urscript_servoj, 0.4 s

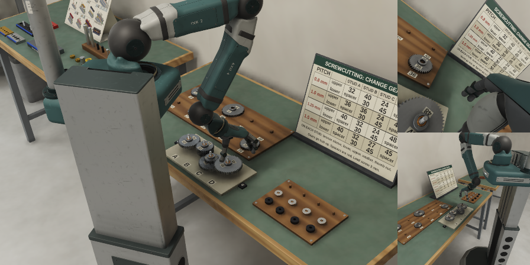R joints 47 78 135 -71 0, 270 -205 102, 1 -1 -100, 68 -74 2, 95, tips 15 -9 124, 24 100 126, 6 100 125. Torso joints 980. Base. Camera -1077 -696 1173, 75 35 -56, 36 -93 -9
servoj([0.8252, 1.3694, 2.3546, -1.2464, 0.0009])
rq_move(4)
set_thumb([0.015, -0.009, 0.124])
set_index([0.024, 0.100, 0.126])
set_middle([0.006, 0.100, 0.125])
set_torso([0.980])
set_base([0.000, 0.000, 0.0000])

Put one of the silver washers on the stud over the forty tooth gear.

servoj([1.0139, 1.4029, 2.2106, -1.1351, -0.0005])
rq_move(91)
set_thumb([0.015, 0.004, 0.125])
set_index([0.023, 0.079, 0.125])
set_middle([0.006, 0.080, 0.125])
